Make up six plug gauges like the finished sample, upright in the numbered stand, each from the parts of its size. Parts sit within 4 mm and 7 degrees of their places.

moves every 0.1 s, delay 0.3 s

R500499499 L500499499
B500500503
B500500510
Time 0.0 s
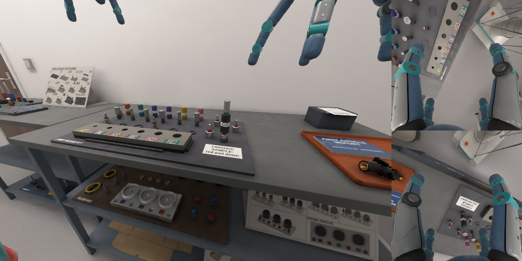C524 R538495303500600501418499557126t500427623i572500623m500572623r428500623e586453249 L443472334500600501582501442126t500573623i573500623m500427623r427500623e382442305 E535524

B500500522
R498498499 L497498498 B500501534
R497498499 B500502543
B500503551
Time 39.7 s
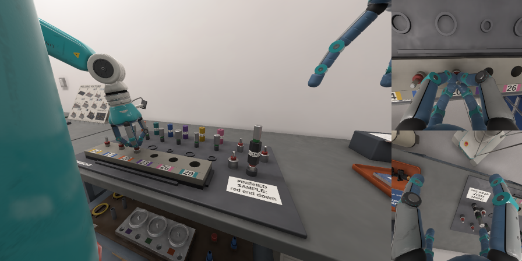C518 R557497290500600501435499576126t500427623i572500623m500572623r428500623e589456226 L452542344515599509590483541002t500510621i507500620m500495619r493500620e387453316 E550518

Li477504482r523505482
Li477505482r523505482
Li477505482r523505482
Li477505482r523505482
Li477505482r523505482
Li477505482r523505482
Lt500479484i477505482r523505482
Li477505482r523505482
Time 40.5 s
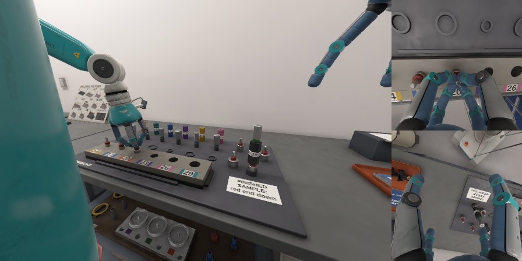C518 R557497290500600501435499576126t500427623i572500623m500572623r428500623e589456226 L452542344515599509590483541002t500510621i507500620m500495619r493500620e387453316 E550518

Li477505482r523505482
Lt500479485i477505482m500520485r523505482
Lt500480485i477505482r523505482
Li477505482r523505482
Lt500479485i477505482r523505482
Lt500479484i477505482r523505482
Li477505482r523505482
Lt500479485i477505482r523505482
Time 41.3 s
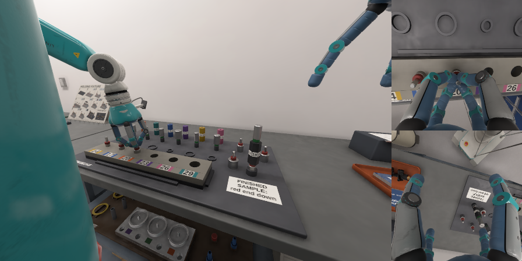C518 R557497290500600501435499576126t500427623i572500623m500572623r428500623e589456226 L452542344515599509590483541002t500510620i507500620m500495619r493500620e387453316 E550518

Li477505482r523505482
Li477505482r523505482
Li477505482r523505482
Li477505482r523505482
Li477505482r523505482
Li477505482r523505482
Li477505482r523505482
Li477506482m499519485r523506482
Li477506482r523506482
Li477506482r523506482
Lt500479484i477506482r523506482
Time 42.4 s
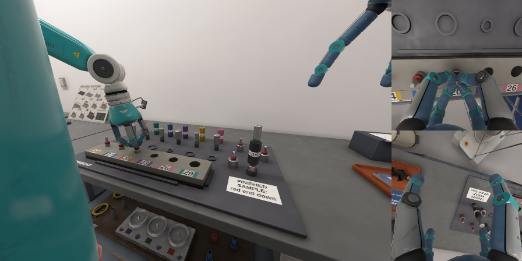C518 R557497290500600501435499576126t500427623i572500623m500572623r428500623e589456226 L452542344515599509590483541002t500510621i507500620m500495619r493500620e387453316 E550518

Li477506482r523506482
Li477506482r523506482
Li477506482r523506482
Li477506482r523506482
Li477506482r523506482
Li477506482r523506482
Li477506482r523506482
Li477506483m499519486r523506482
Li477506483m499519486r523506482
Li477506483m499519486r523506482
Li477506482m499519486r523506482
Li477506482m499519486r523506482
Li477506482m499519486r523506482
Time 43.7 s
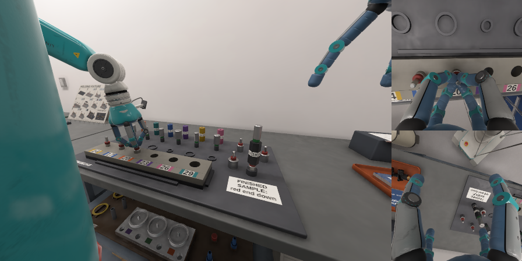C518 R557497290500600501435499576126t500427623i572500623m500572623r428500623e589456226 L452542344515599508590483541002t500510620i507500620m500495619r493500620e387453316 E550518

Li477506482m499519486r523506482
Li477506482m499519486r523506482
Li477506482m499519486r523506482
Li477506482m499519486r523506482
Lt500489493i488502492m500510493r513502492
Lt500501500i499500500m500501500r501500500
L499499500t500502500i501500500m500499500r499500500
Lt500502500i502500500m500498500r498500500
Lt500503500i503500500m500496500r497500500
Lt500508501i510500501m500488501r490500501
Lt500511502i514500502m500485503r485500502
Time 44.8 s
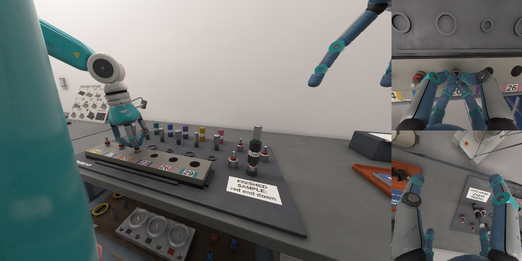C518 R557497290500600501435499576126t500427623i572500623m500572623r428500623e589456226 L452542344515599508590483541005t500512621i509500620m500493620r491500621e387453315 E550518

Li512500502m500487503r488500502
Li508500502m500491502
Lr497500501
L500498499
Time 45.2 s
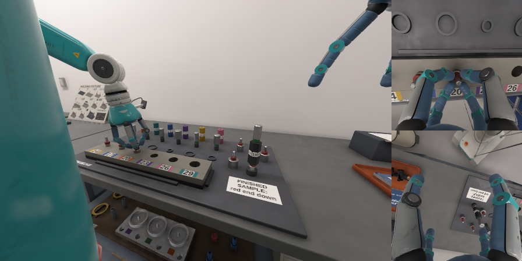C518 R557497290500600501435499576126t500427623i572500623m500572623r428500623e589456226 L452542344515599508590483541021t500519622i516500621m500485621r483500621e387453315 E550518

L500497499
L500488500i501500500r499500500
L501475500500501500500
L513472497499502500500
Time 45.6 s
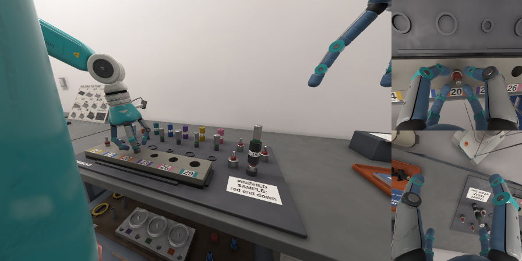C518 R557497290500600501435499576126t500427623i572500623m500572623r428500623e589456226 L452542344515599508590483541035t500524623i524500623m500476623r476500623e387453315 E550518

L533480495498504501500
L548490494498505502500
L555495494498505502500
L556496493498505502500
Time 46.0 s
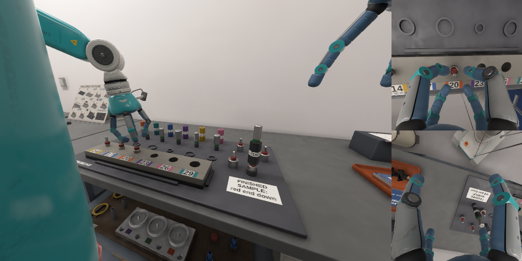C518 R557497290500600501435499576126t500427623i572500623m500572623r428500623e589456226 L456533344515599507591484539035t500524623i525500623m500476623r475500623e388453318 E550518

L555497492498505501500
L555497492498505501500
L556497492498505502500e560501531
L556497492498505502500e561499524
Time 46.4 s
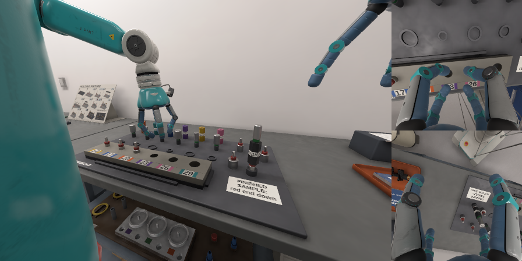C518 R557497290500600501435499576126t500427623i572500623m500572623r428500623e589456226 L476531341512599504593487533035t500524623i525500623m500476623r475500623e402454333 E550518

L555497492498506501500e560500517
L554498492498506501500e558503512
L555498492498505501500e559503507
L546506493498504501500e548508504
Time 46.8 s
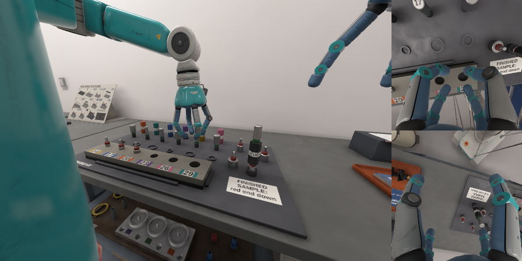C518 R557498290500600501435499576126t500427623i572500623m500572623r428500623e589456225 L501531338509600499596491527035t500524623i525500623m500476623r475500623e428455347 E550518

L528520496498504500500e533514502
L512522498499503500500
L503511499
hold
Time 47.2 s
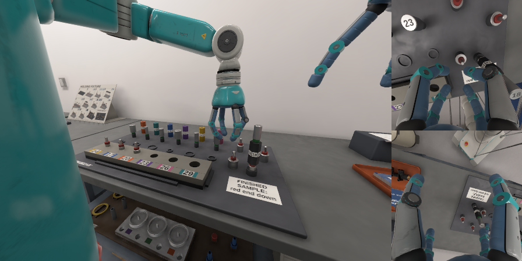C518 R557498290500600501435499576126t500427623i572500623m500572623r428500623e588456226 L523532336507600496598494519035t500524623i525500623m500476623r475500623e452457351 E550518

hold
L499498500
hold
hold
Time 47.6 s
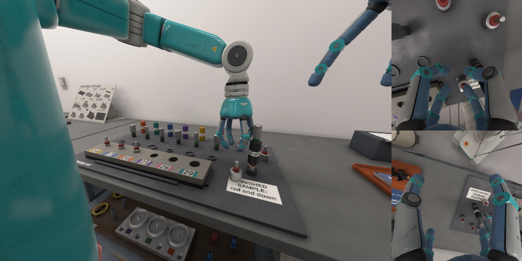C518 R557497290500600501435499576126t500427623i572500623m500572623r428500623e589456226 L527538335506600494598495517035t500524623i525500623m500476623r475500623e457460351 E550518

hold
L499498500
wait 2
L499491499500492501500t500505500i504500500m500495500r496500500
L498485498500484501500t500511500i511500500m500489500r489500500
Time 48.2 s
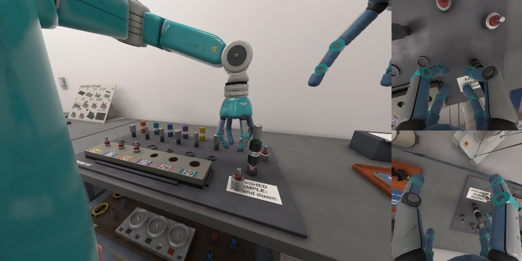C518 R557497290500600501435499576126t500427623i572500623m500572623r428500623e589456226 L527537335507600494598494517035t500524623i525500623m500476623r475500623e457460351 E550518

L495485495500481501500
L492489491500480502500
L491494489501481502500r497500500
L490498487501481502500i501500500
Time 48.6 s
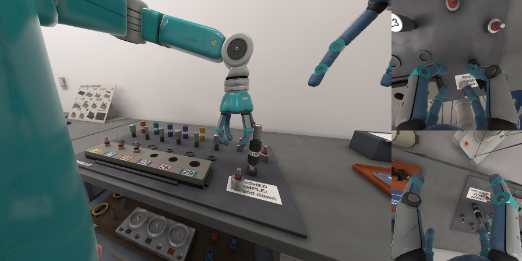C518 R557497290500600501435499576126t500427623i572500623m500572623r428500623e589456226 L526534335507600495595495532048t500531623i530500623m500470623r470500623e456458351 E550518

L491501486500481502500
L493502485500481502500
L495503484500480502500
L497503484500480502500
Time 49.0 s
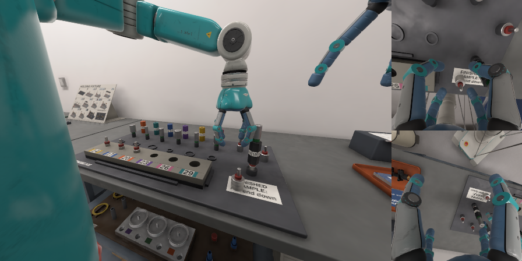C518 R557497290500600501435499576126t500427623i572500623m500572623r428500623e589456226 L522532329505600498580497561057t500535623i535500623m500465623r465500623e455456350 E550518

L499504484500481502500
L500504484501481502500
L502503484501481502500
L504503484500480501500e516498497
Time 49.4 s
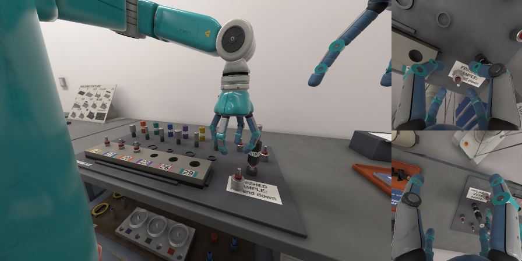C518 R557497290500600501435499576126t500427623i572500623m500572623r428500623e589456226 L521534324503600499561499579057t500535623i535500623m500465623r465500623e457455350 E550518

L505503485500481501500
L505503486500482502500
L503502491500488501500
hold
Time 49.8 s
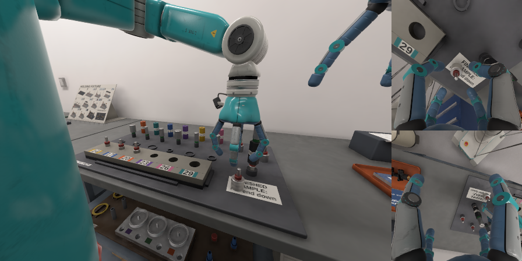C518 R557497290500600501435499576126t500427623i572500623m500572623r428500623e589456226 L523536317501600500536500593057t500535623i535500623m500465623r465500623e463456349 E550518

L499498499500500500500
hold
L500501499t500496500i496500500m500504500r504500500
L499515499t500488500i488500500m500511500r512500500
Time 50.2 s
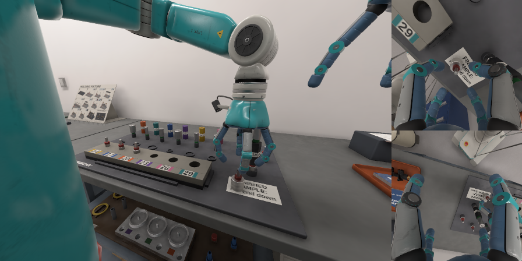C518 R557498290500600501435499576126t500427623i572500623m500572623r428500623e589456226 L524537314500600500523500597057t500535623i535500623m500465623r465500623e467456348 E550518

L498528499501500500500m500511500
L499528500t500488500i488500500m500511500r512500500
L500521500t500495500i495500500r505500500
L499511499500500500500t500495500i495500500r505500500
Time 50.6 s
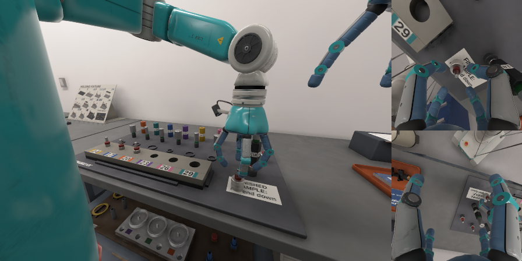C518 R557498290500600501435499576126t500427623i572500623m500572623r428500623e589456226 L524542314500600500523500597045t500528623i529500623m500470623r471500623e468457348 E550518

Li496500500m500505500r504500500
L499499499t500494498i492500497m500507497r508500497
Lt500489494i484500492m500515492r516500492
Lt500487493i482500490m500517491r517500490
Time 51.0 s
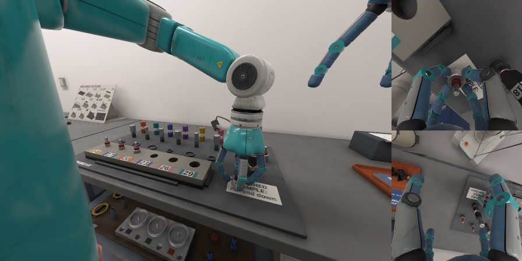C518 R557498290500600501435499576126t500427623i572500623m500572623r428500623e589456225 L524550314500600500523500597028t500520623i521500623m500479623r480500623e471463349 E550518

Lt500489494i484500492m500514493r515500492
L499493500500501500500t500488494i482500491m500516492r517500491
L498485501500502500500t500486493i480500489m500519490r519500490
L494480502500507500500
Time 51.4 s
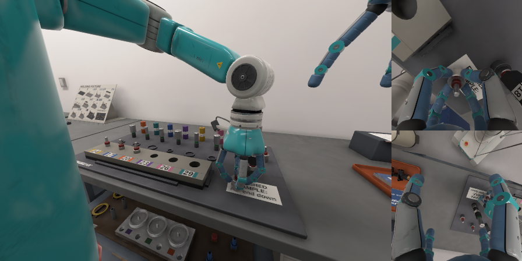C518 R557498290500600501435499576126t500427623i572500623m500572623r428500623e589456225 L524550314500600500523500597024t500518622i519500622m500481622r482500622e471463349 E550518

L488480505500514500500
L484483508500518500500e480486501
L482485509500519500500
L481486508500520500500
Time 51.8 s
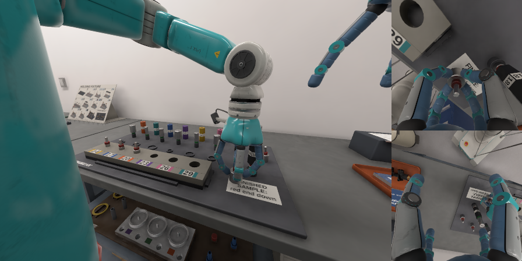C518 R557498290500600501435499576126t500427623i572500623m500572623r428500623e589456226 L522544315500600500531500595023t500518622i519500622m500481622r482500622e468461349 E550518

L481486509499520500500
L481489510499519500500
L480493510500519500500
L478496510500520500500
